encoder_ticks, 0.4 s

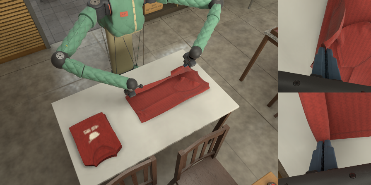R joints 85 51 -106 106 -84 82 -38, 665 -262 77, -32 0 -95, 95 2 -32, 2. L joints 91 50 -103 106 103 -88 -33, 688 240 181, -33 -1 -94, 94 3 -33, 3. Torso joints 722. Base. Camera 1572 -616 1430, -53 26 -81, 46 89 -1
3011,2625,837,3255,1093,2980,1621,2,3081,2613,880,3257,3219,1044,1667,3,722,0,0,2048

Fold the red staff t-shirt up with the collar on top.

2995,2586,841,3174,1136,3013,1573,0,3039,2540,888,3092,3241,1012,1577,0,726,0,0,2048
